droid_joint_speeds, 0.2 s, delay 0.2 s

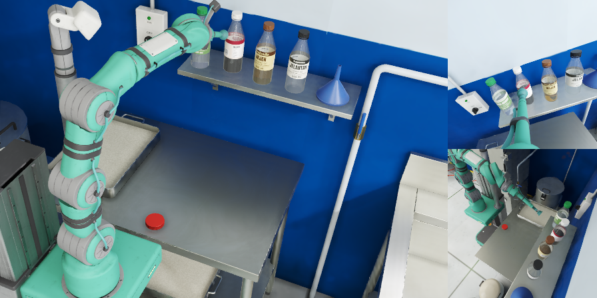R joints -78 -1 7 85 18 30 152, 154 712 567, 0 90 -43, 99 -7 -14, 40. Torso joints 581. Camera 664 -753 1365, -24 73 -64, 93 36 6

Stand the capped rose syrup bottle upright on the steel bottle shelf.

[0.33, -0.34, 0.24, 0.31, 0.98, 0.46, -1.41, 0.00, 0.000]
